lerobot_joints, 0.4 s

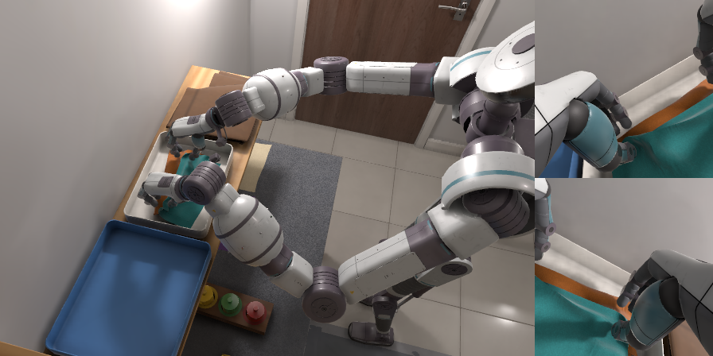R joints 74 15 -61 85 28 -81 59, 830 81 387, 16 8 -98, 99 -1 16, 26, tips 21 34 153, 30 80 154, 6 81 154. L joints 51 24 -15 93 26 -84 17, 832 261 389, 16 -8 -98, -99 0 -16, 24, tips 21 -35 153, 31 -80 155, 6 -79 154. Torso joints 569. Base. Camera 420 898 1522, 10 -57 -82, -97 -23 4
{"right_j1.pos": 74.4, "right_j2.pos": 15.4, "right_j3.pos": -61.4, "right_j4.pos": 85.4, "right_j5.pos": 28.2, "right_j6.pos": -80.8, "right_j7.pos": 58.6, "right_grip.pos": 22, "right_thumb_x.pos": 21.5, "right_thumb_y.pos": 34.3, "right_thumb_z.pos": 153.2, "right_index_x.pos": 29.7, "right_index_y.pos": 79.9, "right_index_z.pos": 154.4, "right_middle_x.pos": 5.9, "right_middle_y.pos": 80.8, "right_middle_z.pos": 154.0, "left_j1.pos": 51.0, "left_j2.pos": 24.2, "left_j3.pos": -15.0, "left_j4.pos": 93.1, "left_j5.pos": 26.5, "left_j6.pos": -83.7, "left_j7.pos": 17.2, "left_grip.pos": 20, "left_thumb_x.pos": 21.3, "left_thumb_y.pos": -34.8, "left_thumb_z.pos": 153.1, "left_index_x.pos": 31.2, "left_index_y.pos": -79.7, "left_index_z.pos": 154.6, "left_middle_x.pos": 6.2, "left_middle_y.pos": -78.7, "left_middle_z.pos": 153.8, "t1.pos": 568.6, "forward.pos": 0.0, "left.pos": 0.0, "turn_left.pos": 0.0}

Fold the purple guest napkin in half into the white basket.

{"right_j1.pos": 74.5, "right_j2.pos": 15.3, "right_j3.pos": -61.3, "right_j4.pos": 85.4, "right_j5.pos": 28.3, "right_j6.pos": -80.9, "right_j7.pos": 58.5, "right_grip.pos": 24, "right_thumb_x.pos": 21.0, "right_thumb_y.pos": 32.7, "right_thumb_z.pos": 152.6, "right_index_x.pos": 29.4, "right_index_y.pos": 82.1, "right_index_z.pos": 154.2, "right_middle_x.pos": 6.3, "right_middle_y.pos": 83.2, "right_middle_z.pos": 154.1, "left_j1.pos": 51.2, "left_j2.pos": 24.2, "left_j3.pos": -15.0, "left_j4.pos": 93.1, "left_j5.pos": 26.5, "left_j6.pos": -83.9, "left_j7.pos": 17.2, "left_grip.pos": 23, "left_thumb_x.pos": 21.2, "left_thumb_y.pos": -34.0, "left_thumb_z.pos": 152.9, "left_index_x.pos": 29.6, "left_index_y.pos": -82.9, "left_index_z.pos": 154.5, "left_middle_x.pos": 6.3, "left_middle_y.pos": -82.9, "left_middle_z.pos": 154.3, "t1.pos": 568.7, "forward.pos": 0.0, "left.pos": -0.1, "turn_left.pos": 0.0}
